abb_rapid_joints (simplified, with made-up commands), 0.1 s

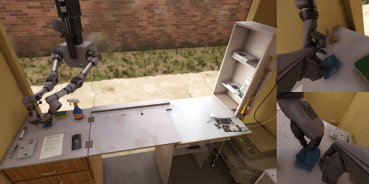R joints 52 -13 45 11 -71 -11, 693 -68 44, -20 16 -97, 91 40 -12, 0, tips 21 44 80, 20 45 124, 5 43 74, -11 40 66, -27 37 60. L joints 56 -16 39 19 -71 -54, 687 13 45, 3 1 -100, -46 89 0, 0, tips 15 -45 124, 21 -52 126, 5 -50 124, -12 -43 56, -28 -40 51. Torso joints 559. Base. Camera 1518 978 1086, -81 -17 -57, -21 98 0
T_ROB_R: MoveAbsJ [52.3,-12.6,44.7,10.6,-71.0,-11.4], v10, fine, tool0;
T_ROB_R: g_MoveTo 0.0;
T_ROB_R: Set_thumb [21.2,43.9,80.4];
T_ROB_R: Set_index [20.2,45.0,123.7];
T_ROB_R: Set_middle [5.0,43.3,74.4];
T_ROB_R: Set_ring [-11.3,40.1,66.2];
T_ROB_R: Set_little [-26.9,37.1,59.7];
T_ROB_L: MoveAbsJ [55.7,-16.0,38.8,19.4,-70.9,-54.3], v10, fine, tool0;
T_ROB_L: g_MoveTo 0.0;
T_ROB_L: Set_thumb [14.5,-44.7,123.7];
T_ROB_L: Set_index [20.8,-52.0,126.1];
T_ROB_L: Set_middle [5.0,-49.6,123.7];
T_ROB_L: Set_ring [-11.8,-42.8,56.1];
T_ROB_L: Set_little [-27.8,-40.3,51.3];
Set_torso [559.5];
Set_base [0.0,0.0,0.0];

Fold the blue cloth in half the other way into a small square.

T_ROB_R: MoveAbsJ [53.3,-13.4,47.5,10.2,-72.3,-13.3], v150, fine, tool0;
T_ROB_R: Set_thumb [21.4,44.2,80.0];
T_ROB_R: Set_index [20.6,46.1,124.2];
T_ROB_R: Set_middle [5.0,43.1,74.3];
T_ROB_R: Set_ring [-11.1,40.1,66.1];
T_ROB_R: Set_little [-26.9,37.2,59.6];
T_ROB_L: MoveAbsJ [55.3,-16.2,44.4,18.4,-75.6,-51.9], v300, fine, tool0;
T_ROB_L: Set_thumb [17.0,-59.7,117.6];
T_ROB_L: Set_index [19.8,-41.0,121.8];
T_ROB_L: Set_middle [5.0,-45.4,121.7];
T_ROB_L: Set_ring [-11.6,-42.4,56.9];
T_ROB_L: Set_little [-27.5,-40.4,51.2];
Set_base [0.1,0.1,0.0];
